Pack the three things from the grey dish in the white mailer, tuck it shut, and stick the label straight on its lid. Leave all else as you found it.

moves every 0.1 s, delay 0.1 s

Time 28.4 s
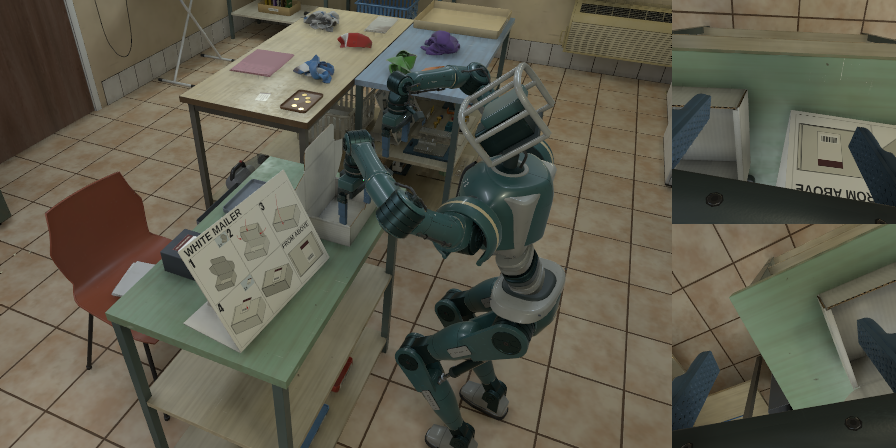C538 R547724641499600499443499418110e611682680 L515730564500600500442500418110e534678491

hold
R500498500 L500498500
R500492500e500491500 L500491500e500491500
R500483500e500482500 L500483500e500482500
R500477500e500478500 L500477500e500478500
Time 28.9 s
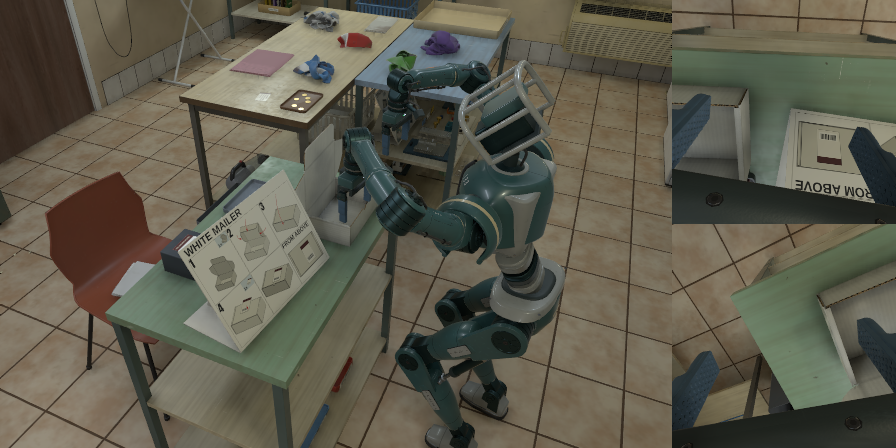C538 R547721641499600499443499418110e611681680 L515727564500600500442500418110e535677491

R500474500e500478499 L500474500e501478500
R500476500e500479499 L500476500e501479500
R500480500e500480500 L500480500e500480500
R500481500e500480500 L500481500e500480500
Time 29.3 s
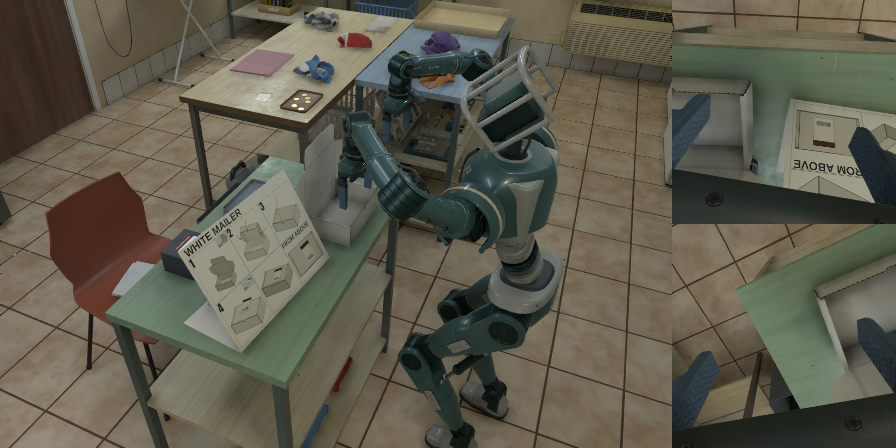C538 R547710641499600499443499418110e611671680 L515717564500600500442500418110e535667491

R500480500e500480500 L500480500e500480500
R500482500e500481500 L500482500e500481500
R500488500e500483502 L500488500e499483499
R500495500 L500495500
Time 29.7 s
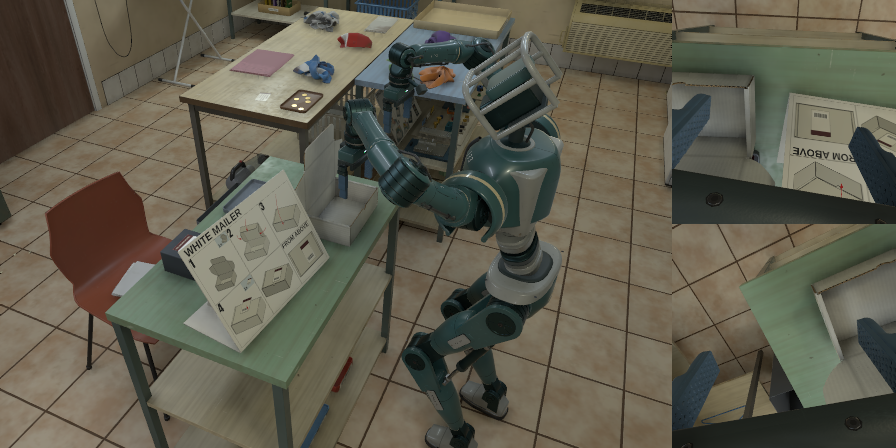C538 R547702641499600499443499418110e611662680 L515708564500600500442500418110e535658491

hold
hold
hold
hold
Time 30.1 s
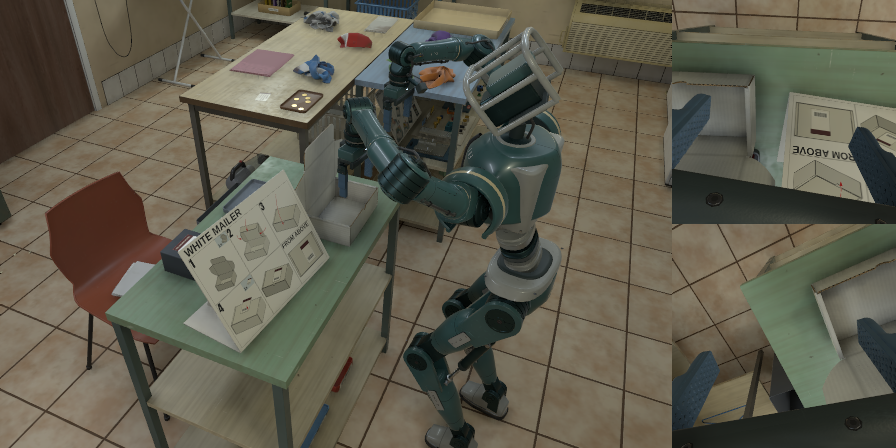C538 R547702641499600499443499418110e611660680 L515708564500600500442500418110e534656491

hold
R500500498499500500500
R499501495497501500500
R499503490493502500500
R499503484490503499500
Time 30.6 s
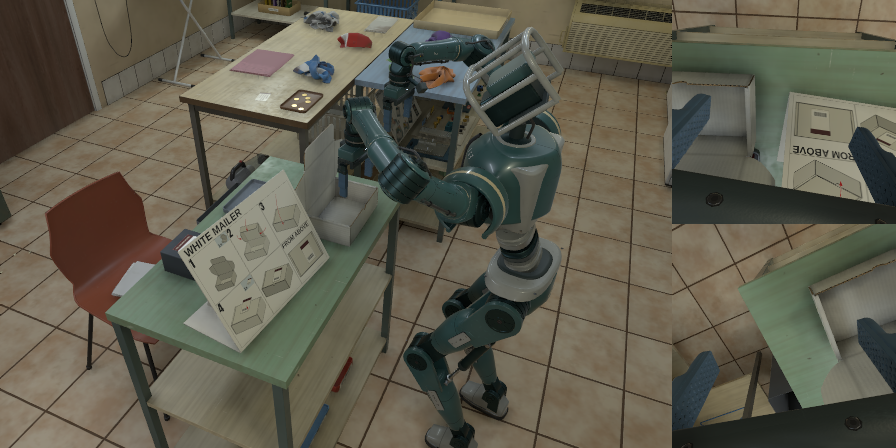C538 R547702640499600497443497418110e611660680 L515708564500600500442500418110e535656491

R498503479487504498500
R498502474483505498500
R498500470480507497500
R498496467477509496500
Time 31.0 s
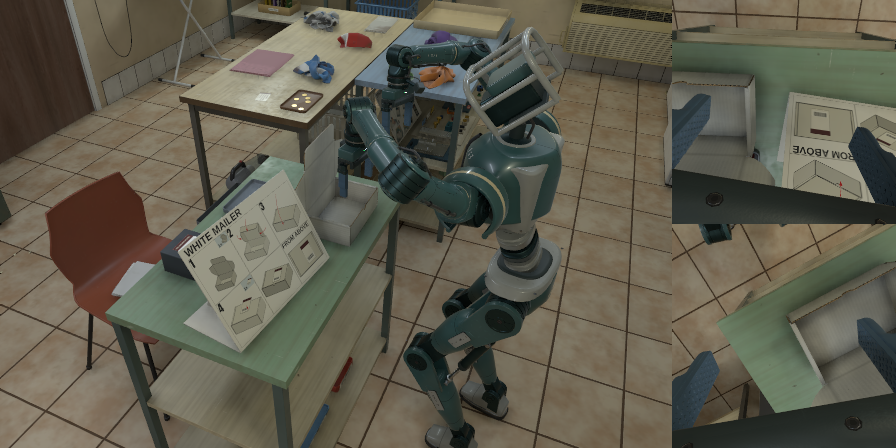C538 R546703631501597478438483424110e609665682 L515708563500600500442500418110e535656491

R497492465474510494500e496515507
R497486464471511492500
R495479464468513489500
R493472467466514486500
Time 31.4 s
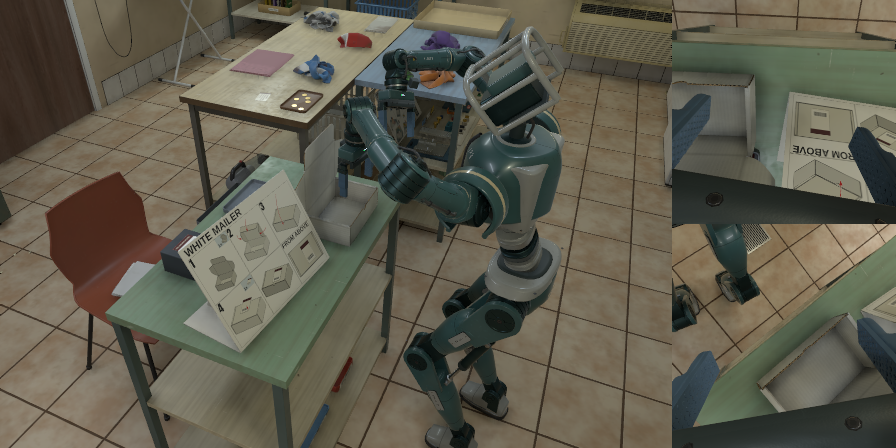C538 R545699616504581442425464445110e607672685 L515708563500600500442500418110e534656491

R491465472464515483500
R488458480462516479500
R483452491460516475500
R475450503458516471500e498530506
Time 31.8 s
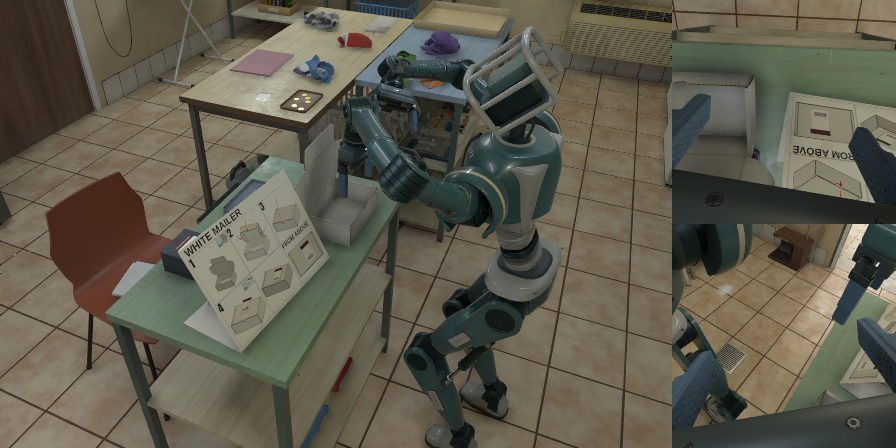C538 R541684604502538407407467484110e604684689 L515708563500600500442500418110e534656491

R462453518458519468500e501528506
R447463531461522465500e501521504
R437477542464524463500e502514503
R433492551467524462500e502510502
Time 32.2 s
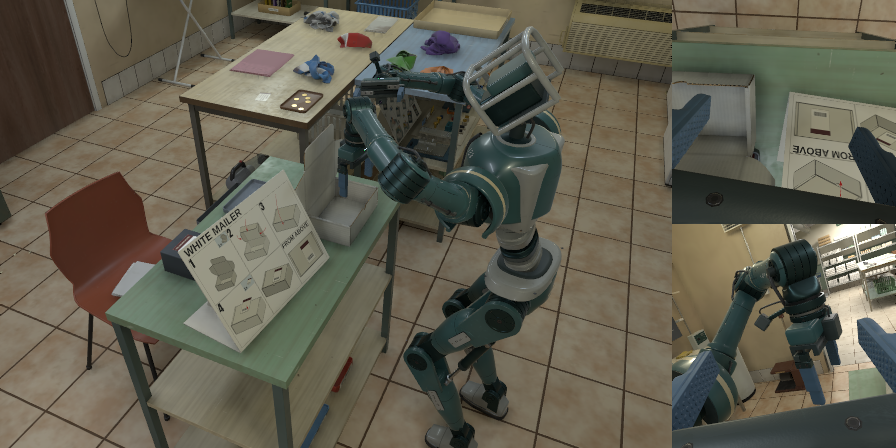C538 R525664611478481404403518518110e604695691 L515708564500600500442500418110e534656491

R433506560466524461500e502510502
R435520569464524460500e502509502
R442535574463524460500e503507502
R450549577462525460500
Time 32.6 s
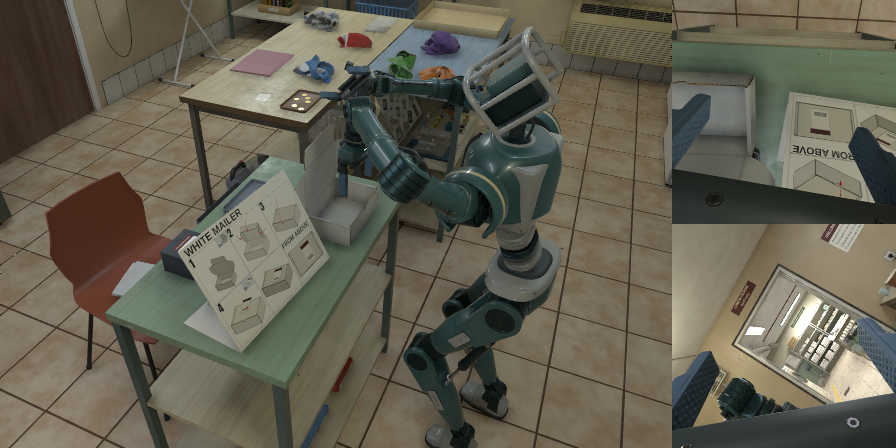C538 R495665637431466436442579520110e605699691 L515708564500600500442500418110e534655491

R462563575461525460500
R474574573461525461500
R488583568461525462500
R502589559461526462500
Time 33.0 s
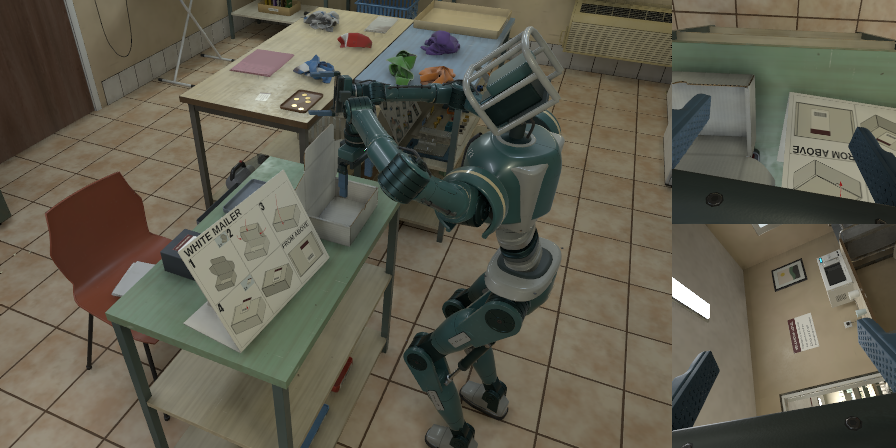C538 R478692669402494481499597474110e606702692 L515708564500600500442500418110e534656491

R514589548461526463500
R517574531463522468500e497506498
R509546510468515478500e489500494
R498518494474509486500e484496490
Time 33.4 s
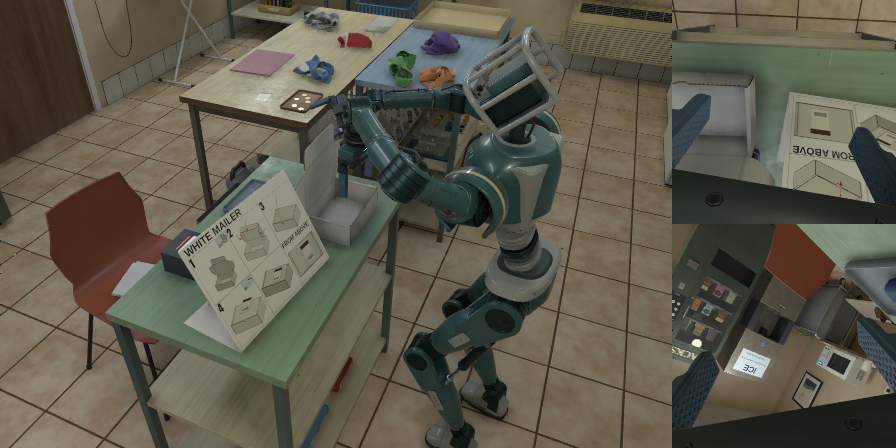C538 R482732690412548503524550416110e605706691 L515708564500600500442500418110e535656491

R495506490478505489500e483493489
R501502496487501487500
R509498505498496484500
R515496509504492483500
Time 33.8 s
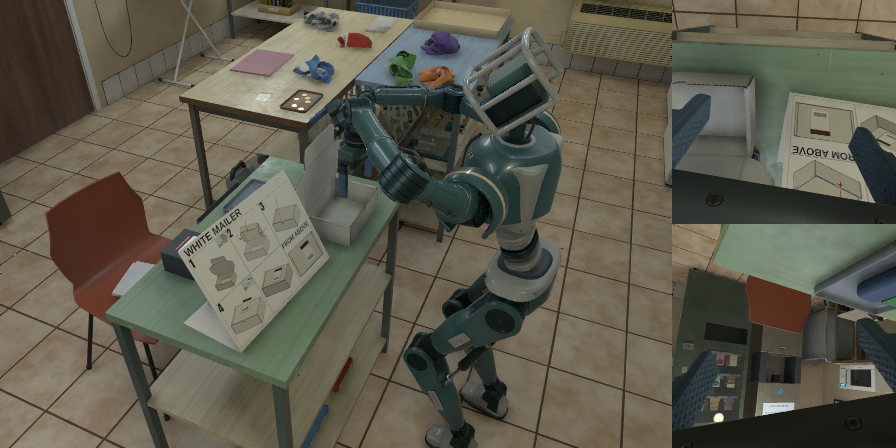C538 R481735688422562494525521405110e599704688 L515708563500600500442500418110e535656491

R519496507504490484500
R520495503503489486500
R520494500502488487500
R519493498501488489500
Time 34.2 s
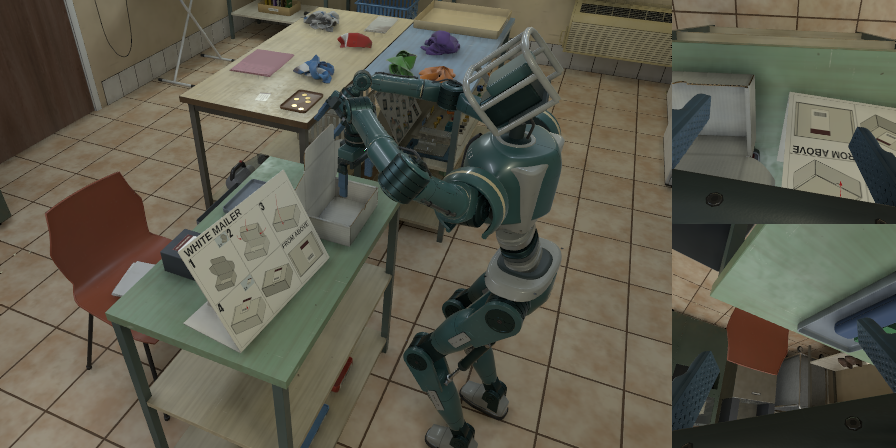C538 R489733690440579487543518412110e595698684 L515708564500600500442500418110e535656491

R518493496499489490500
R518492496498489491500
R516492495498489493500
R515493495498490494500
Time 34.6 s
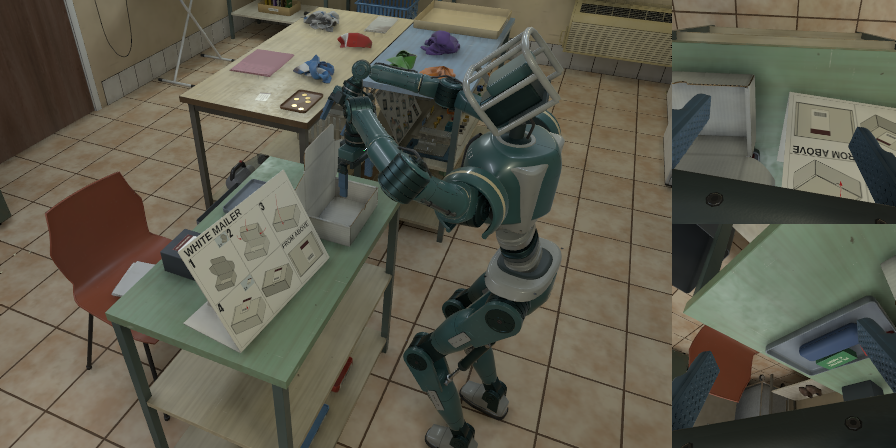C538 R497730689456587477561510421110e593695681 L515708564500600500442500418110e535656491

R513493495498492495500
R511494495498493496500
R508495496498494497500
R506497498499496498500
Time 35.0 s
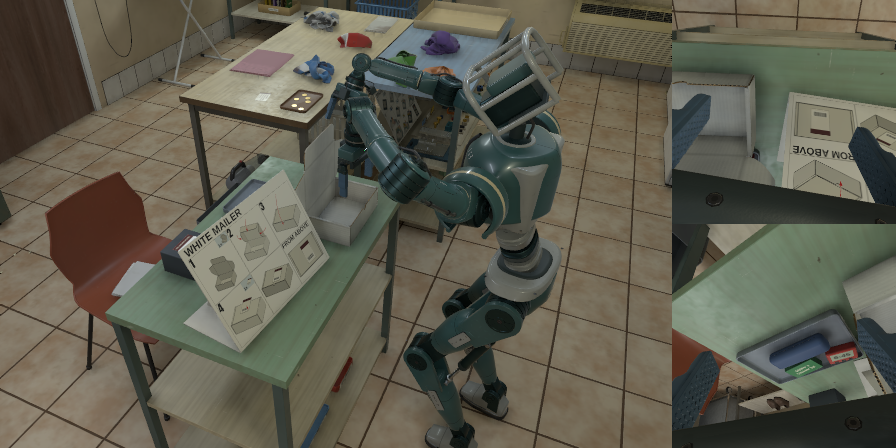C538 R503727686466589469571502430110e591693680 L515708564500600500442500418110e535656491

R504498498499498499500
hold
R500500500
hold
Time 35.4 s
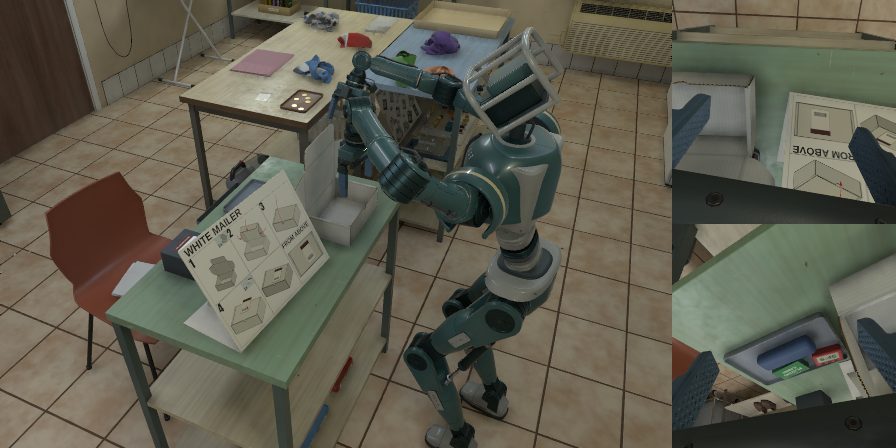C538 R505726686469589466574500433110e591692680 L515708564500600500442500418110e535656491

hold
R502501498503498498500
R504503496506497495500
R506504494508496493500
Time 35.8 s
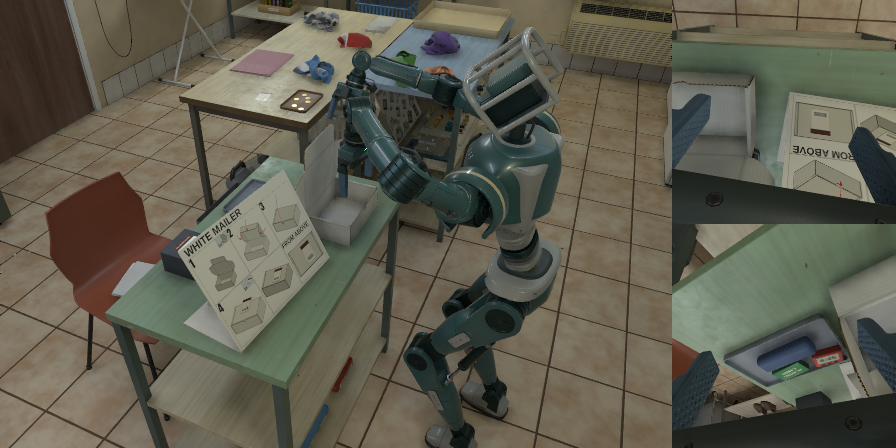C538 R505726685471590467575500434110e591692679 L515708564500600500442500418110e535656491

R507504492509495492500
R507504493510494492500
R507504493510494492500
R506504494508496494500
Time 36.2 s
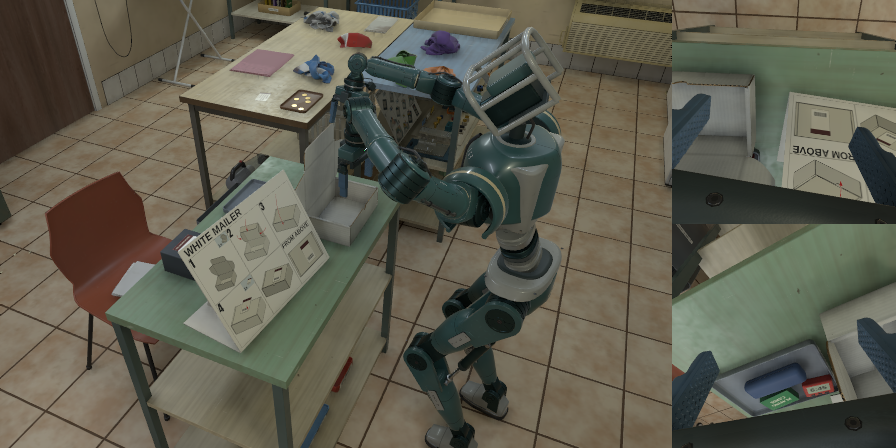C538 R508728682483596479580500440110e589690676 L515708564500600500442500418110e535656491

R505503496506497496500
R503501498503498497500
hold
hold
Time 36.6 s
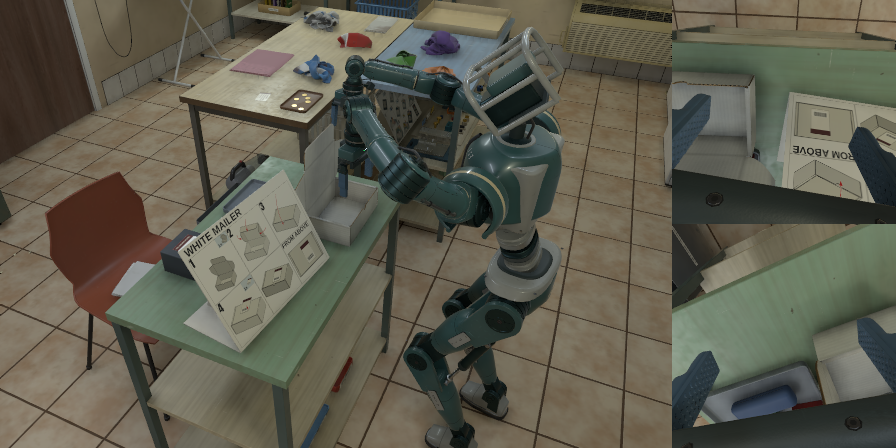C538 R510729680491599487583500444110e588689675 L515708564500600500442500418110e535656491

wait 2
R500500500
hold
B500499501
R501500501 B499499502
B499499503
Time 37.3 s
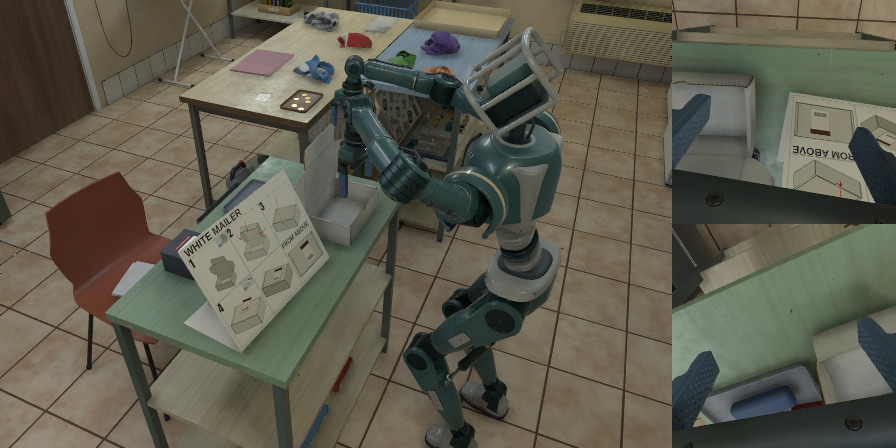C538 R510729680492599487583500444110e588689675 L515708563500600500442500418110e535656491

R501500501500501500500 B499499503
R500500501 B500498503
R500500502500501500500 B500498503
R501500502 B499498504
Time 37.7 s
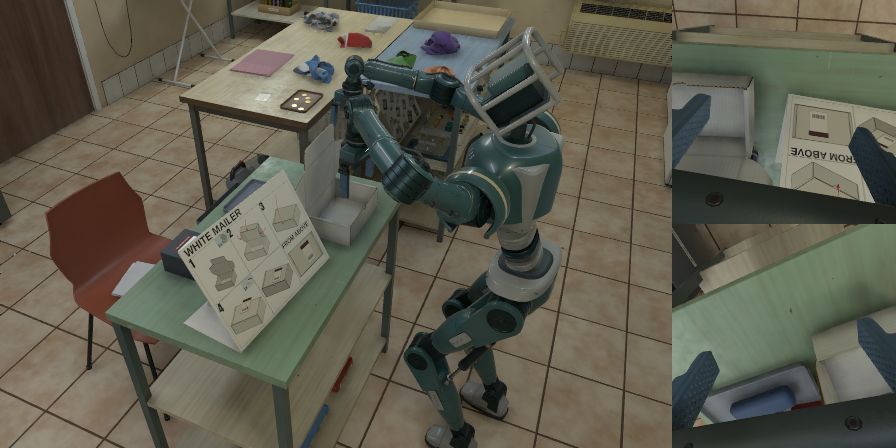C538 R510729680492599487583500444110e588689675 L516708563500600500443500418110e536656491

R501500502 B498497504
R501500502500501500500 B499497505
R502500503500502500500 B499497505
R501501503 B499497506
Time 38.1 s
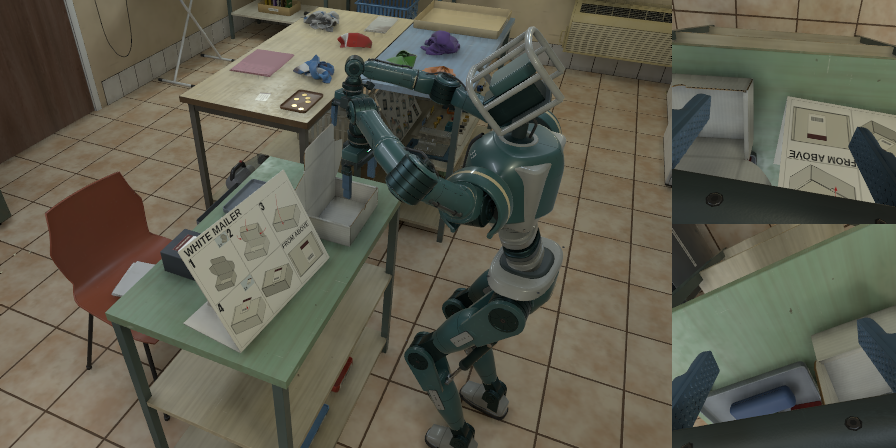C538 R510729680492599487583500444110e588689676 L517708562500600500444500417110e538656490

R502500503500501500500 B498496506
R502500503500501500500 B498496507
R502500503500502500500 B498496507
R501500503 B498496508
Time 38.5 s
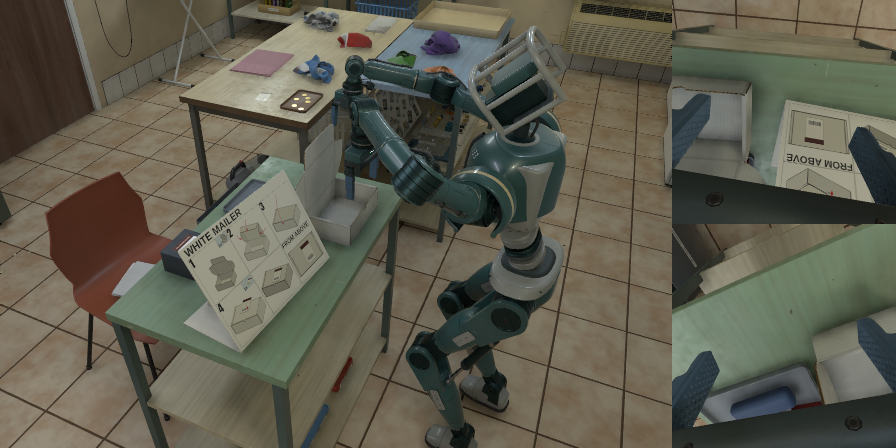C538 R510729680492599487583500444110e588689677 L519708561500600500446500416110e541656489

R501500504500501500500 B498495508
R502500504500502500500 B498495508
R503500504500502500500 B498495509
R502500504500502500500 B498495509
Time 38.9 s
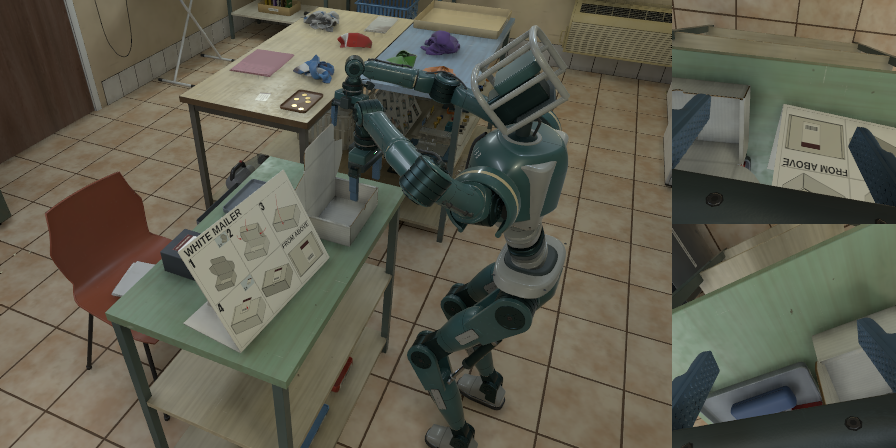C538 R510729680492599487583500444110e588689678 L521708559500600500448500414110e545656489

R502500504500502500500 B498494510
R503500505500502500500 B497494510
R503500505500502500500 B497494511
R503500504500502500500 B497494511
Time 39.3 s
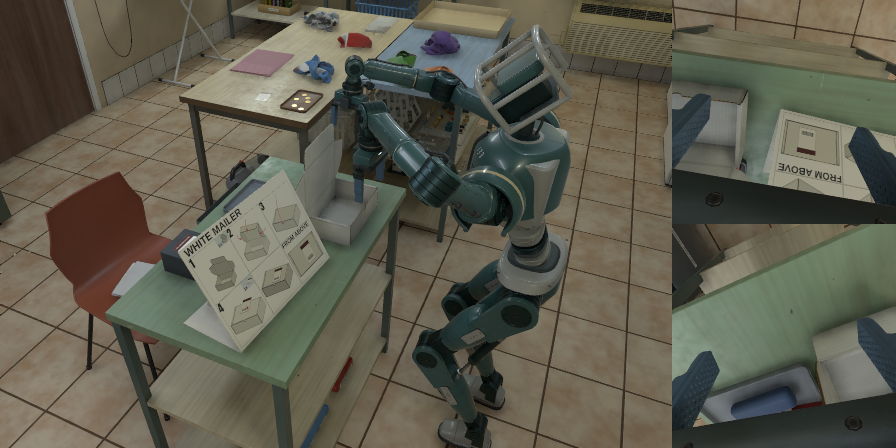C538 R510729680492599487583500444110e588690681 L524708558500600500451500413110e550656488

R502500505500502500500 B498493511
R502500506500503500500 B498493512
R503500506500503500500 B497493513
R503500505500502500500 B496493513
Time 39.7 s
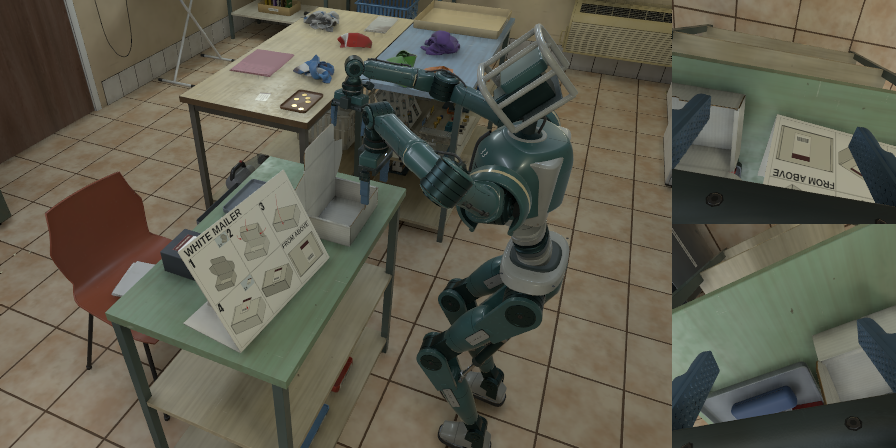C538 R510729680492599487583500444110e588690683 L527708556500600500454500411110e556656487

R503500505500502500500 B497492513
R503500507500503500500 B497492513
R503501507500503500500 B497492513
R504500506500503500500 B496492514
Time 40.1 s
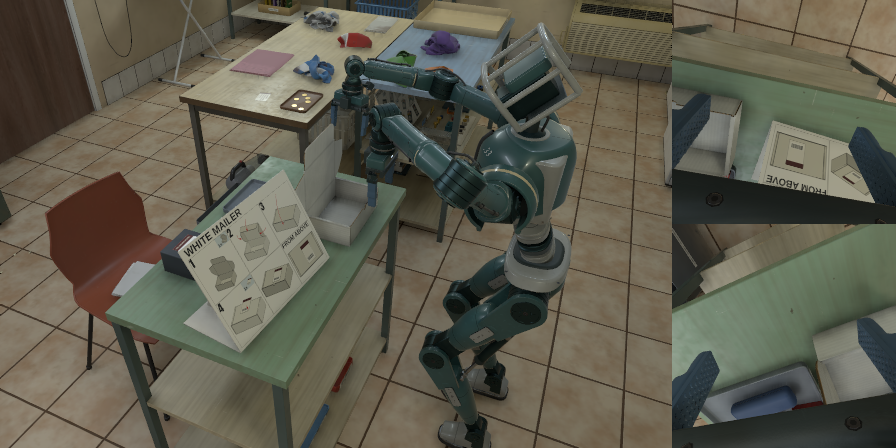C538 R510729680492599487583500444110e588690685 L531708554500600500458500409110e562656486

R504499506500503500500 B496491515
R504500507500503500500 B496491515
R503500507500503500500 B497491515
R503500507500503500500 B497491516
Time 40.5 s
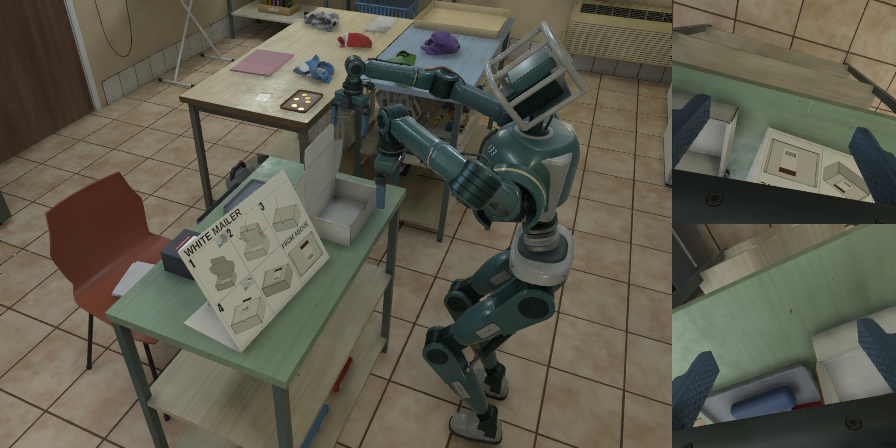C538 R510729680492599487583500444110e589690688 L535708552500600500462500408110e570656486

R504500507500503500500 B496491516
R504500507500503500500 B496491517
R504500507500503500500 B496490517
R504501508500504500500 B496490517
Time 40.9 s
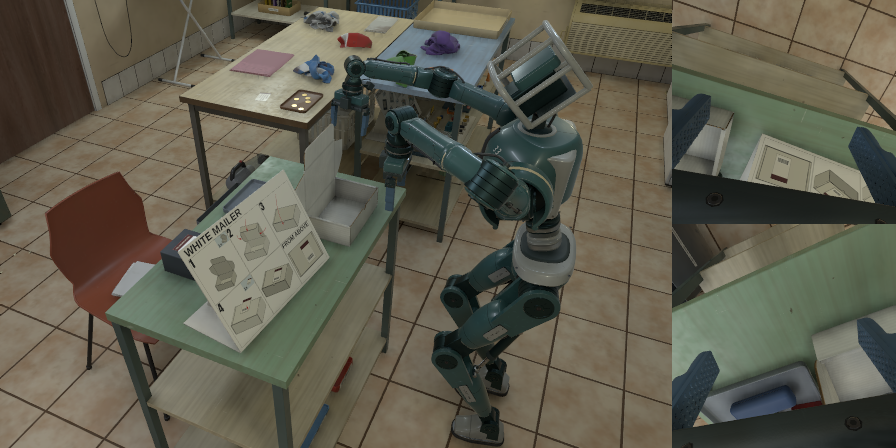C538 R510729680492599487583500444110e588690691 L540708550500600500467500406110e578656486

R504501508500504500500 B495490517
R504500508500503500500 B495490518
R504500508500503500500 B496489519
R504500508500504500500 B496489518
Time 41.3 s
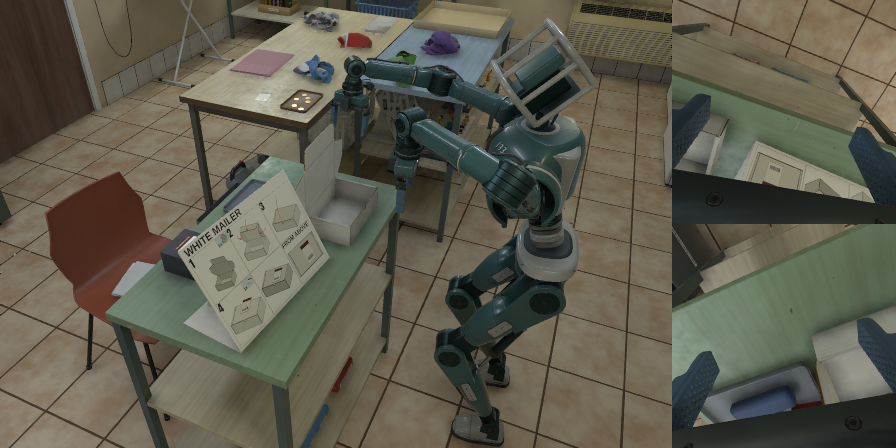C538 R510729680491599487583500444110e588691695 L546708548500600500472500404110e587656486

R504500509500504500500 B496489518
R505500509500504500500 B495489519
R505500508500504500500 B495489520
R505500509500504500500 B495489520
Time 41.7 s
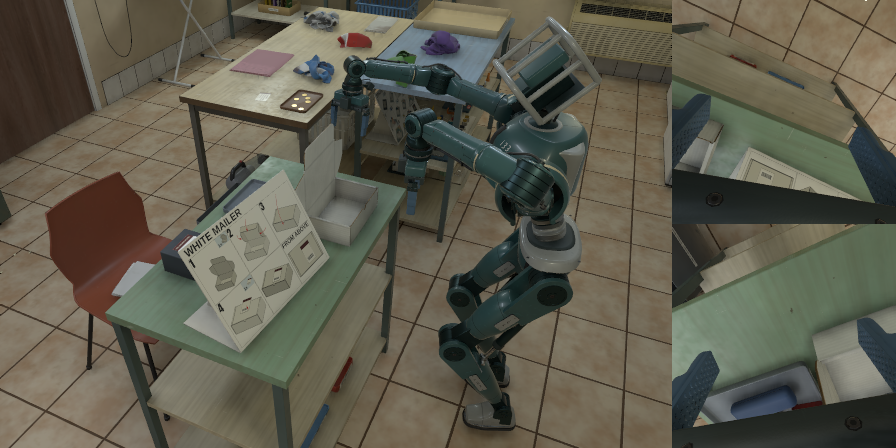C538 R510729680491599487583500444110e587691699 L552708546500600500478500403110e596656487

R504500509500504500500 B496488520
R504501509500504500500 B495488520
R505501509500504500500 B495488521
R506500509500504500500 B495488521
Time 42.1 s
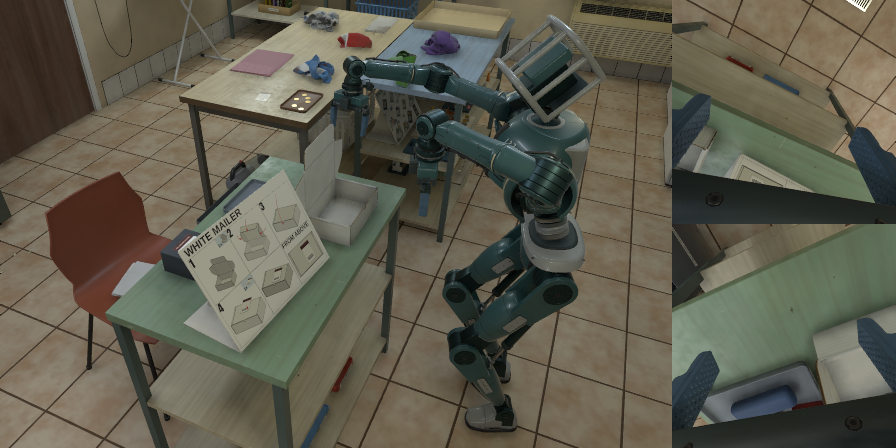C538 R510729680491599487583500444110e586692704 L559708545500600500485500401110e609656489

R505500509500504500500 B495488521
R505500510500504500500 B495488521
R505500510500504500500e508497509 B495487522
R505500509500504500500 B495487522
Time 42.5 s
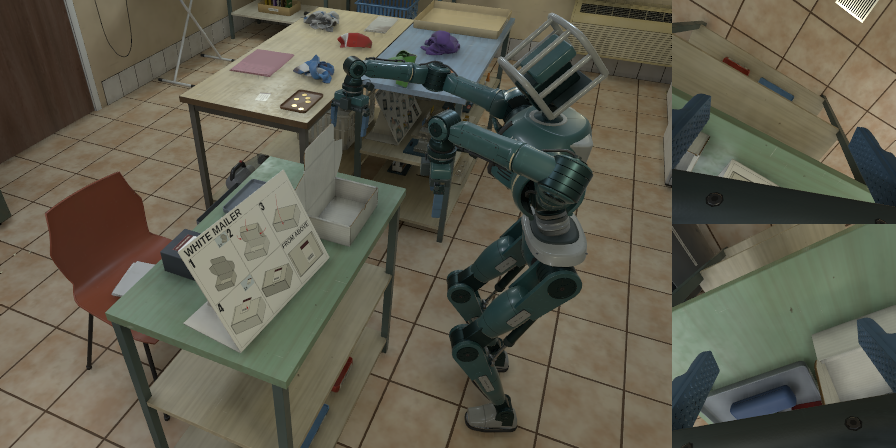C538 R510729680491599487583500444110e585692707 L565708544500600500491500400110e617656491

R505500510500505500500 B495487522
R505500510500505500500 B495487522
R505500510500504500500 B494487522
R505500510500504500500 B494487522
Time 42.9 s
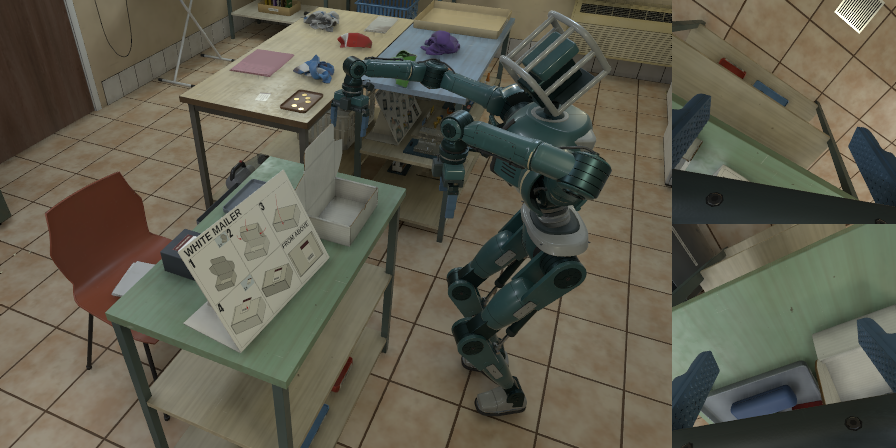C538 R510729679491599487583500444110e584691712 L572708544500600500497500400110e627656494

R506500510500505500500 B495487523
R506500510500505500500 B495486523
R505500511500505500500 B494486524
R505500511500504500500 B494486524
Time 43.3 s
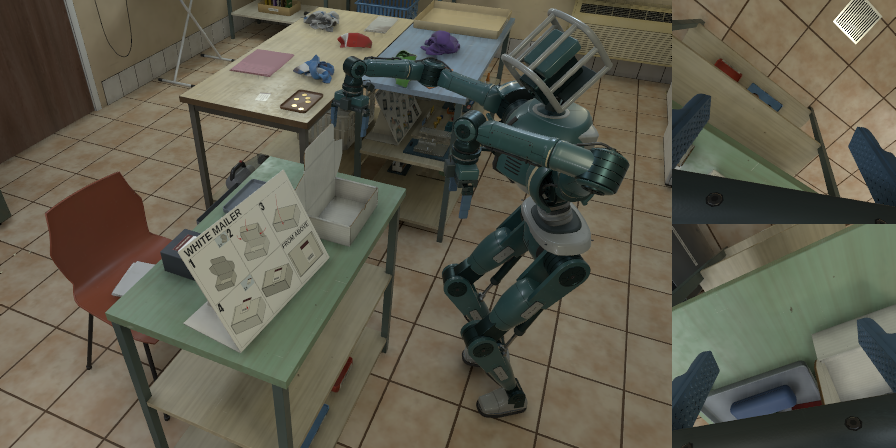C538 R510729679491599487583500444110e582692716 L579708544500600500505500400110e638656498

R506500510500504500500 B495487524
R505500510500505499500 B495487523
R505500511500505499500 B494486524
R506500511500505500500 B494485524
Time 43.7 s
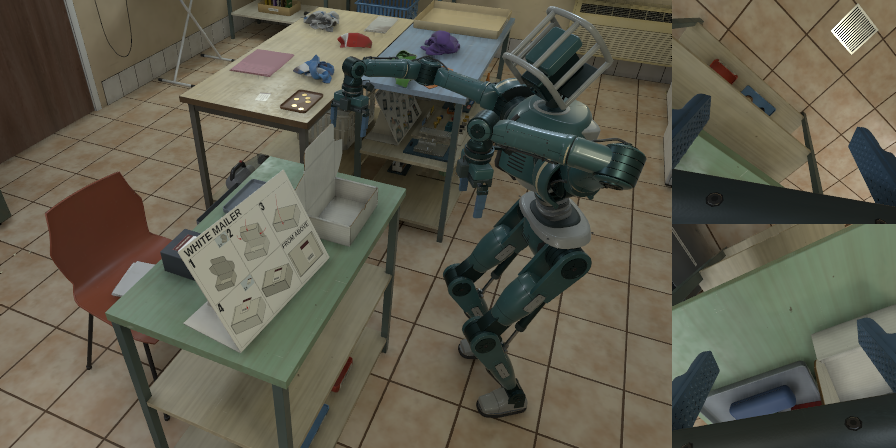C538 R510729679492599487583500444110e579692721 L587708544500600500512500401110e649656503

R507500511500505501500 B494486524
R505500511500505500500 B494486524
R505500510500505500500 B494486524
R506500510500505500500 B494485525
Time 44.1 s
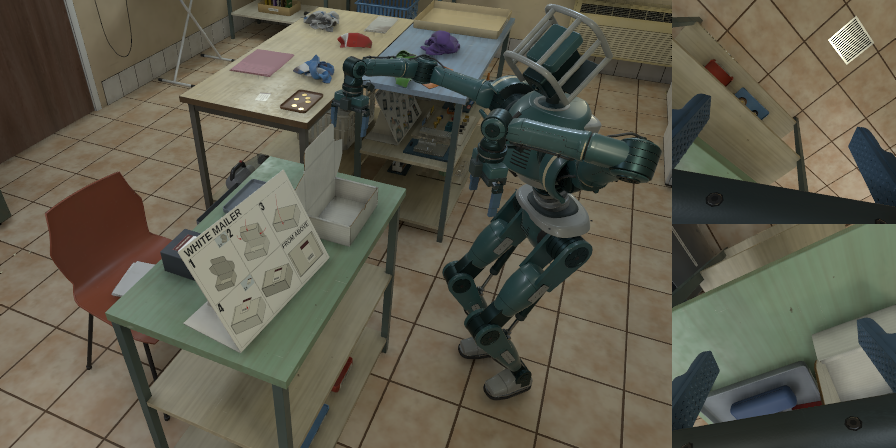C538 R510729679491599488582500443110e577693725 L595708545500600500519500402110e660656509

R506500511500505500500 B494485525
R506500511500504500500 B495486525
R506500511500504500500 B495486525
R506500511500505500500 B494486525
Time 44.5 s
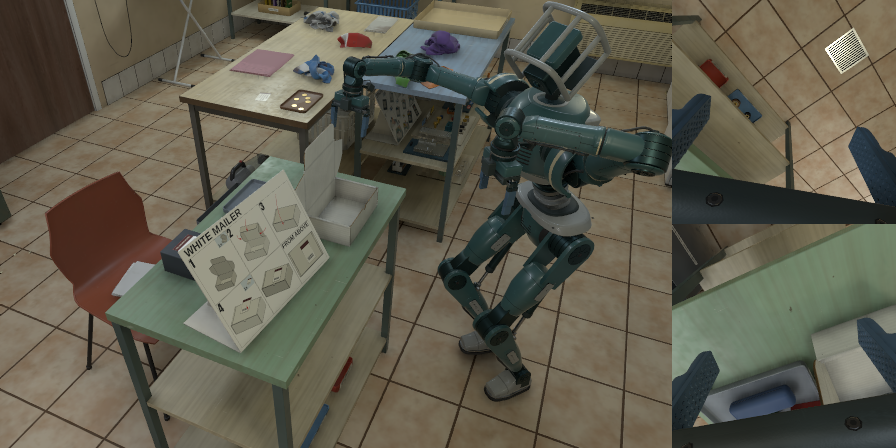C538 R510729679491599487583500444110e574693730 L603708547500600500527500404110e670656516

R506500512500505500500 B494486525
R506500512500505499500 B494485525
R505500511500505499500 B494485525
R505501511500505500500 B494485525
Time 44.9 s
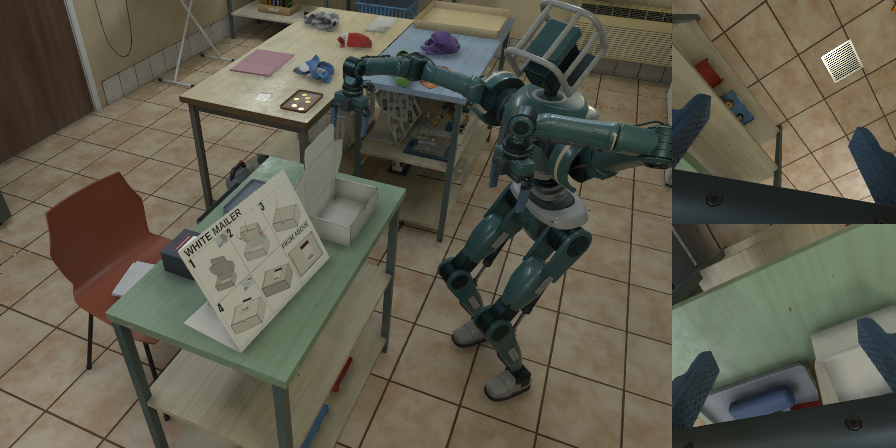C538 R510729679492599487583500444110e570694734 L611708549500600500534500406110e681656523

R506500511500505500500e508497511 B494485525
R506500511500505500500 B494486525
R506500511500505500500 B494486525
R506500510500505500500 B494485525
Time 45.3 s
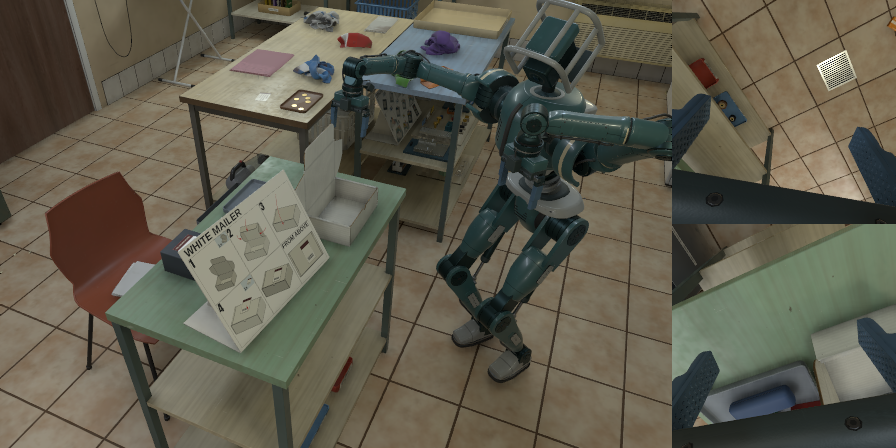C538 R510729679491599487583500444110e566694738 L619708552500600500542500409110e690656532

R506500511500505500500 B494485525
R506500512500505500500 B494485525
R506500511500505500500 B494486525
R506501511500505500500 B494486525
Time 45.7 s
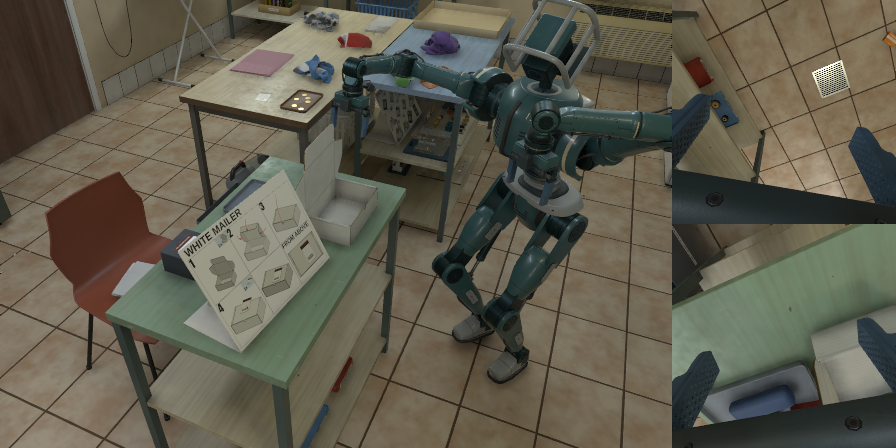C538 R510729679491599487583500444110e562694742 L626708556500600500549500413110e699656541

R506501511500505500500 B494485525
R506500511500505499500 B494485525
R506500511500505499500 B494485525
R506500511500505500500 B494486525
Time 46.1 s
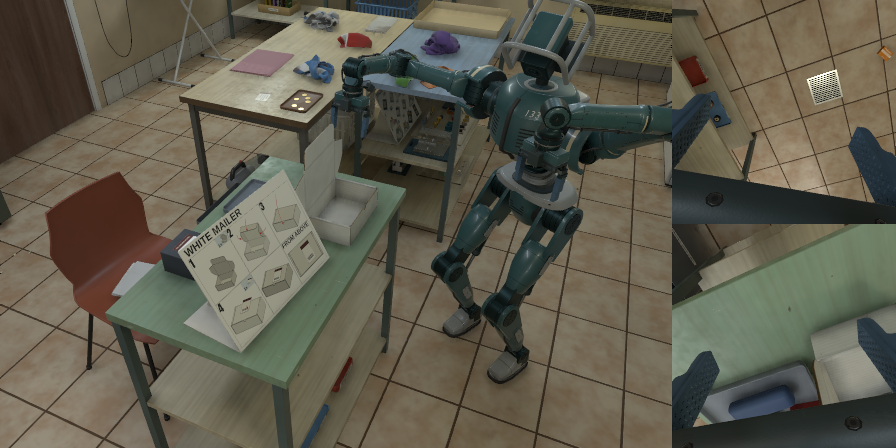C538 R510729679491599487583500444110e557695745 L633708560500600500555500417110e707656551

R506500511500505500500 B495486525
R506500511500505500500 B495486525
R505500511500505500500 B494485525
R505500511500505500500 B494486524
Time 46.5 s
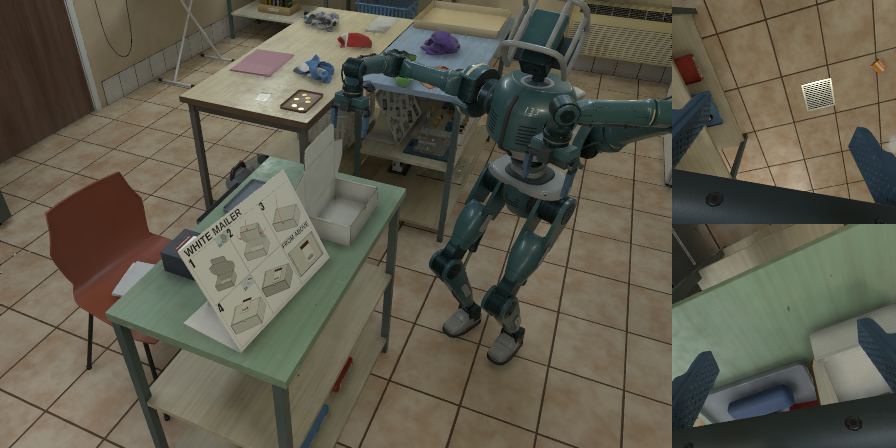C538 R510729678491599487583500444110e552696748 L640708565500600500562500421110e714656562

R506500511500504500500 B494486524
R506500510500504500500 B494486524
R505500510500505500500 B494486524
R505500511500505500500 B494486524
